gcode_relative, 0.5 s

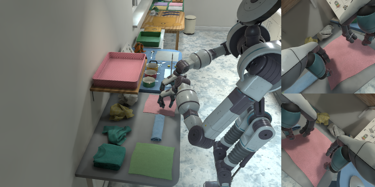R 493 -351 810, -5 -1 -100, 98 18 -5, 28, tips 21 34 153, 30 82 155, 6 82 155. L 493 -186 807, -6 1 -100, -98 16 6, 28, tips 21 -34 153, 30 -82 155, 6 -82 154. Base. Camera 456 1285 1892, 13 -82 -56, -99 -15 -1

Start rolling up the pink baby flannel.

T1 G91 G1 X-12.7 Y0.6 Z4.8 A-0.3 B-9.7 C0.1 S28.2
T2 G91 G1 X-12.7 Y-0.4 Z4.8 A-0.3 B-9.7 C0.2 S28.3
